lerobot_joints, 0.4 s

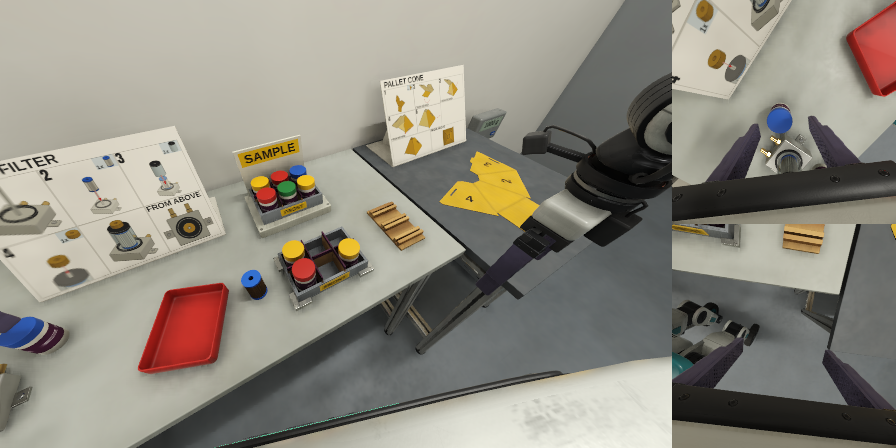R joints 82 89 -67 135 -79 101 29, 290 -349 179, 0 0 -100, 32 -95 0, 128. L joints 103 88 -99 95 92 -94 -19, 381 531 140, 0 -1 -100, -44 -90 1, 77. Torso joints 400. Base. Camera 147 -14 516, 65 -12 -75, -18 -98 0
{"right_j1.pos": 82.0, "right_j2.pos": 89.0, "right_j3.pos": -67.0, "right_j4.pos": 135.1, "right_j5.pos": -79.5, "right_j6.pos": 100.7, "right_j7.pos": 28.5, "right_grip.pos": 100, "left_j1.pos": 103.3, "left_j2.pos": 87.6, "left_j3.pos": -99.4, "left_j4.pos": 94.5, "left_j5.pos": 91.5, "left_j6.pos": -93.8, "left_j7.pos": -19.5, "left_grip.pos": 61, "t1.pos": 399.6, "forward.pos": 0.0, "left.pos": 0.0, "turn_left.pos": 0.0}

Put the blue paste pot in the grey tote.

{"right_j1.pos": 82.0, "right_j2.pos": 89.0, "right_j3.pos": -67.0, "right_j4.pos": 135.1, "right_j5.pos": -79.5, "right_j6.pos": 100.7, "right_j7.pos": 28.6, "right_grip.pos": 100, "left_j1.pos": 98.8, "left_j2.pos": 87.9, "left_j3.pos": -101.6, "left_j4.pos": 92.8, "left_j5.pos": 90.2, "left_j6.pos": -87.2, "left_j7.pos": -21.5, "left_grip.pos": 61, "t1.pos": 399.7, "forward.pos": 0.0, "left.pos": 0.0, "turn_left.pos": 0.0}
